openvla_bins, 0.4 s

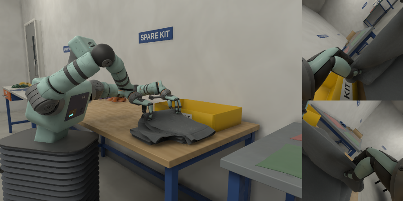R 0 85 1053, 31 95 -1, 66 -23 -71, 2, tips 14 17 104, 17 32 102, 4 32 102. L 141 64 1180, 29 94 -15, -61 30 73, 2, tips 18 -21 104, 18 -36 103, 4 -34 104. Base. Camera 349, 0 -99 -16

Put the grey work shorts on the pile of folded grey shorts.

125 133 133 128 128 126 0 128 128 128 128 128 128 128 128 128 125 133 133 125 129 128 0 128 128 128 128 128 128 128 128 128 128 128 128
